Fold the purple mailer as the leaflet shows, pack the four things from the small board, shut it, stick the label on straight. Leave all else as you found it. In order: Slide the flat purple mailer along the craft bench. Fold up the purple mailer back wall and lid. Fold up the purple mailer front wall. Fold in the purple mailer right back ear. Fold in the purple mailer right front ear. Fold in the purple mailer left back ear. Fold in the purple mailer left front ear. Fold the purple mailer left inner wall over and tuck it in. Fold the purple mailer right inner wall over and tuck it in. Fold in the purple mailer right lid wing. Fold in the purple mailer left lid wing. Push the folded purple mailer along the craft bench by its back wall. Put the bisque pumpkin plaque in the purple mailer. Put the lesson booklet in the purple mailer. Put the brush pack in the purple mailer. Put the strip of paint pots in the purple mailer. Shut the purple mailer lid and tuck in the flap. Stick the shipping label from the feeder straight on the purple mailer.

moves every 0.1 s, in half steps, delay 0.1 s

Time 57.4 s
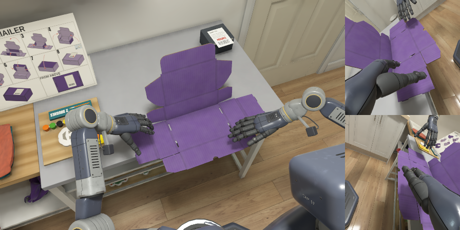C556 R572719369489598485401489497029t556604575i527643596m505653602r482644597l460623585e668682341 L461707365499600501413500451073t562470620i522384620m504380623r485376614l466385594e445686285

Lt482518497m500505500l503505503
Lt490504499i500502501m500503500r501503501
R496504481 L521496506500502500500t494492499i500509501m500510500r500510500l501507504
R487512456500498500500 L551492518500504500500t496487500i500512501m500513500r500512500l501508505
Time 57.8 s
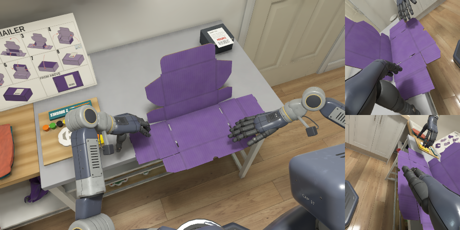C556 R572719369489598485401489497029t556604575i527643596m505653602r482644597l460623585e668682341 L461707365499600501413500451096t519510624i521395624m504394625r487393622l472396602e445686285

R482518441501496498500 L570490525500506500500t499488500i500513500m500512500r500511500
R481518439 L576490525500506500500t499489500i500511500m500512500r500512500l501507503
R482518437500498500500e501506492 L576490525500506500500t500495500i500505500m500511500r500511500l500511503e511492537
R482518437500496500500 L573490526500506500500t500496500i500505500m500505500r500505500l500505502e511490539
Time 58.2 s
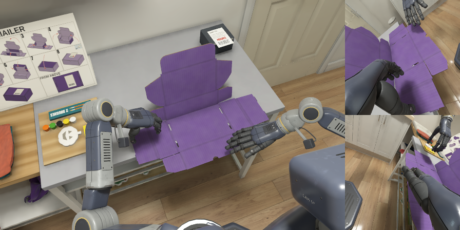C556 R568722358491598485401490495029t556604575i527643596m505653602r482644597l460623585e669685339 L474705370499600501411500454070t515495624i521410625m504409625r487408622l473406607e447686292

R483518440501496498500 L573494528500506500500t500501500i500501500m499500500r500504500l499504500e516492543
R482522441 L574500531500506500500t500491500i500506500m500501500r500502500e519496544
R482532448500498500500 L571506532501506498500t500498500i500503500m500503500l500500499e523496545
R484544459501496498500 L570508534501506498500t500491500i500505500l500499500
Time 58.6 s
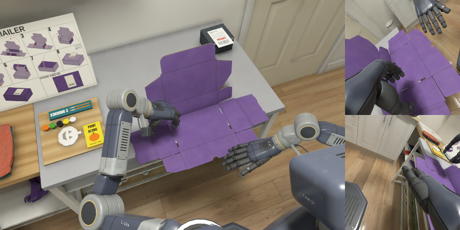C556 R565726347492599485401491493029t556604575i527643596m505653602r482644597l460623585e668686338 L488704375499600500409499458063t515492625i521414625m504414625r487415622l473414610e450684301

R486556475501496498500 L570510534500506500500t500503500i500499500
R489564489 L569514533500506500500i500499500
R490566498500496500500 L562524533500506500500
R489564502501496498500 L550540530
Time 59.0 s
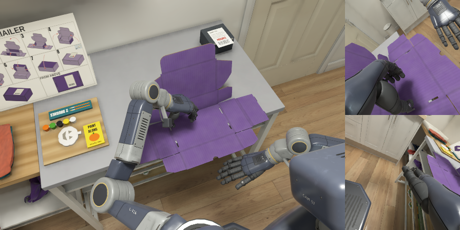C556 R561739339493599485401492490029t556604575i527643596m505653602r482644597l460623585e666692337 L506706384500600500407500463056t515488625i521417625m504417625r487416622l472414609e456684311

R482550508500504500500 L529556524503502499500e522516515
R472532513501514503500 L508568518e514522501
R465518519500520504500 L496562509
R461508523500524506500 L497542503
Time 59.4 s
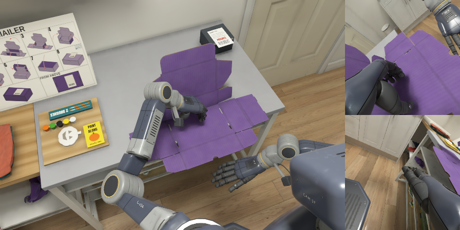C556 R557750341493599485401492494029t556604575i527643596m505653602r482644597l460623585e662697337 L513718390500600500406500465058t515490625i521417625m504417625r487416622l472414609e462687314

R469492518500518504500 L499528502
R486470508 L499526502
R496450505 L498524499
R496440511 Lt499498500m500499500
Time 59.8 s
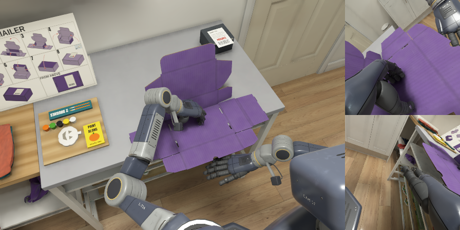C556 R551748345488598486401489505029t556604575i527643596m505653602r482644597l460623585e658701336 L513724391500600501407501464058t516491624i521418625m504417625r487416622l472414609e463690314

R493432517l500499501
R491426522 Li500498500
R488428521500506500500l500499501 Lt499497500
R482436519500512500500l499499501
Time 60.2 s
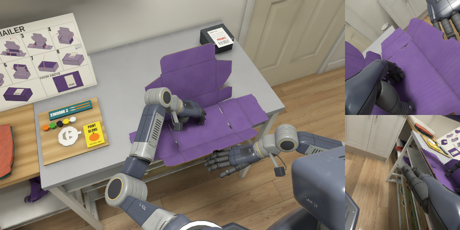C556 R550736347488598486401489506029t556604575i527643596m505653602r482644597l461622586e657699342 L513724391500600501407500464059t516491624i521418625m504417625r487416622l472414609e463690314

R478448524501516498500l499500500 Lt498497500i500498501m499499501
R473462530500518494500
R469476535501522492500l498502498 Lt498496500
R466488538501526492500l498504496
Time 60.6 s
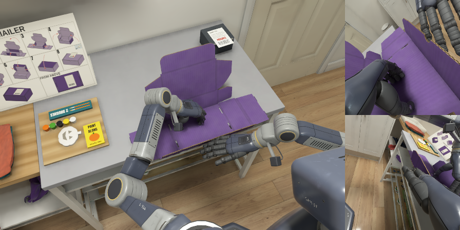C556 R545723353489598486402492516029t556604575i527643596m505653602r482644597l462618589e651696350 L513724391500600501407501464059t516491624i521417625m504417625r487416622l472414609e463690314

R465500540499526491500l497505495
R466510538499526491500r500499501 Lt498496501i500498500
R472520534499522491500r499499501l496505494e462494526
R478526530497518490500r497501500l499502498
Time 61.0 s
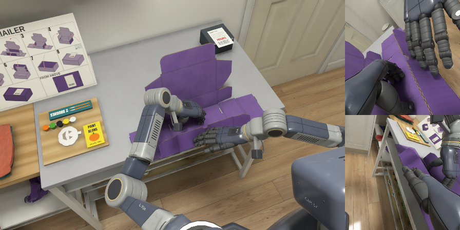C556 R538722360493599487406498534029t556604575i527643596m505653602r485642600l460622586e641695358 L513724391501600501407501464059t516491624i521417626m504417625r487416622l472414609e463690314

R485524522497512492500r496502499l501500500 Lt497496500
Rr493502499 Lt499495500i500498500
R498518510497504492500m499500501r491502498l501499501 Lt502496500i501501500m501501500
Rr489501499 Lt503492500i501504500m501502500
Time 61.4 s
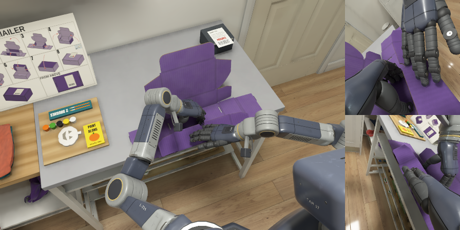C556 R535724363493599489409499541029t556604575i527643596m505653602r492645598l460623585e638695360 L512724391500600502407500464059t512491625i520417625m503417625r487416622l472414609e463690314

Rr488502498 Lt503489500i501506500m501503500
Rr487501499 Lt503489500i500505500
Rm498498501r486501498 Lt503490500m500502500
Rr485500499 Lt503491500i501504500m500501500
